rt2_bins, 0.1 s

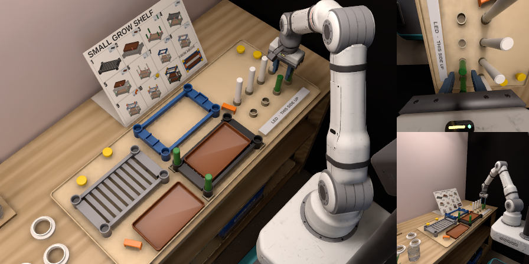R 486 -310 116, 0 0 -100, 100 9 0, 40. Base. Camera -27 625 1286, 39 -40 -83, -71 -70 0

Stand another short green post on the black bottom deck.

0 128 128 121 128 128 128 163 128 128 128
